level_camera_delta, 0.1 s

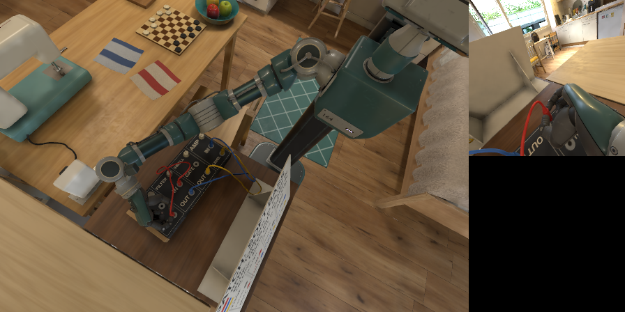R -89 705 84, 83 55 -2, -2 0 -100, 3, tips 18 33 106, 18 58 108, 7 45 63, -10 43 56, -22 42 50. Base. Camera 796, 13 92 37, 99 -13 0

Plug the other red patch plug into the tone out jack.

R500505500500500500497t500503497i501494497m500500500r500499500l501499501 B500500500
